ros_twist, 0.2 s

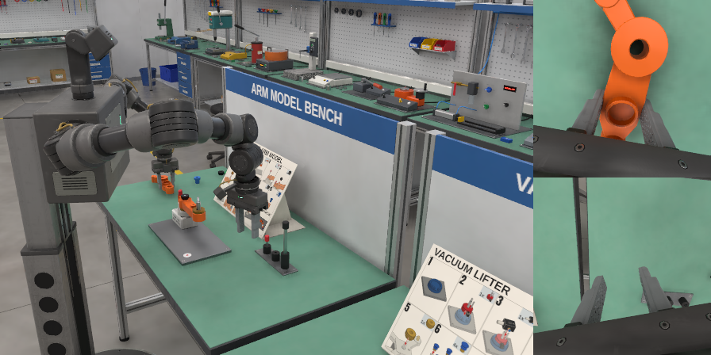R 529 -298 249, 0 0 -100, -70 71 -1, 44. L 189 623 23, 0 -1 -100, 94 35 0, 45. Base. Camera 501 -1604 907, 6 93 -36, 100 -6 0

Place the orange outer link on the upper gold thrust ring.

right_twist: {linear: {x: 0.000, y: 0.000, z: 0.000}, angular: {x: 0.00, y: 0.00, z: 0.00}}
right_gripper: {position: 0.044}
left_twist: {linear: {x: 0.126, y: -0.134, z: 0.101}, angular: {x: 0.00, y: -0.01, z: -0.18}}
left_gripper: {position: 0.036}
cmd_vel: {linear: {x: 0.000, y: 0.000}, angular: {z: 0.00}}
